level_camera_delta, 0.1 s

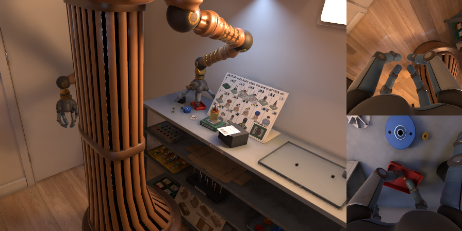R 204 765 1688, 0 100 -1, 0 1 100, 20, tips 0 -20 178, 146 0 158, 0 20 179, -145 0 158. L -628 888 1548, 0 100 0, 63 0 77, 30, tips 0 25 179, 24 0 179, 0 -25 179, -25 0 179. Base. Camera 1589, 2 45 89, 100 -5 0

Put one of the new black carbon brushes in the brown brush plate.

R500490499500500500499t500500500i500500500m500500500r500500500 L500500500500500500501t500500501i500500500m500500500r500500500 B500500500
